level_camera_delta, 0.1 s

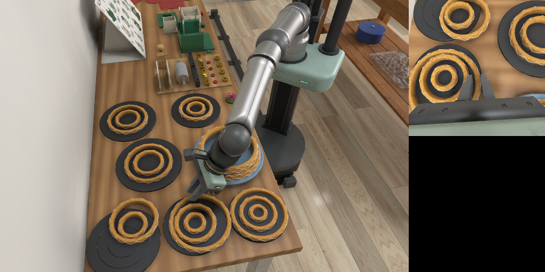R -36 766 466, -48 86 -14, -28 0 96, 17. Camera 1621, 0 75 67, 100 0 0

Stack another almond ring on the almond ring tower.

R500502501500500500500
